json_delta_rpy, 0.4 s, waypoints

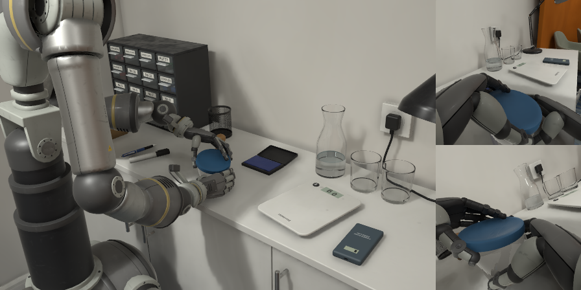R 448 -154 27, 65 69 -33, 76 -64 15, 81, tips 11 -4 105, 18 92 101, 5 88 105, -10 86 102, -23 84 88. L 449 -149 74, -28 -57 -77, -80 58 -14, 81, tips 17 8 103, 18 -81 107, 1 -94 105, -12 -87 103, -23 -83 88. Camera -360 -1010 658, 63 65 -41, 70 -71 -5

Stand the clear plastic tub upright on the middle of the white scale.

{"right": {"position": {"x": 0.3, "y": 1.2, "z": -1.1}, "rotation": {"roll": -0.5, "pitch": 0.2, "yaw": -0.2}, "grip": 0.82, "thumb": {"thumb_x": -0.7, "thumb_y": 43.6, "thumb_z": -4.0}, "index": {"index_x": -0.3, "index_y": -18.1, "index_z": 4.2}, "middle": {"middle_x": -1.8, "middle_y": -24.2, "middle_z": -0.1}, "ring": {"ring_x": 0.0, "ring_y": -4.4, "ring_z": 0.5}, "little": {"little_x": -0.9, "little_y": -0.7, "little_z": 0.4}}, "left": {"position": {"x": 0.1, "y": 0.1, "z": 24.4}, "rotation": {"roll": 0.3, "pitch": -0.1, "yaw": 0.4}, "grip": 0.81, "thumb": {"thumb_x": -4.7, "thumb_y": -31.7, "thumb_z": 0.9}, "index": {"index_x": -5.2, "index_y": 20.2, "index_z": 1.5}, "middle": {"middle_x": 5.0, "middle_y": 31.2, "middle_z": 0.1}, "ring": {"ring_x": 4.5, "ring_y": 11.6, "ring_z": 1.8}, "little": {"little_x": -0.1, "little_y": 0.0, "little_z": 0.0}}}
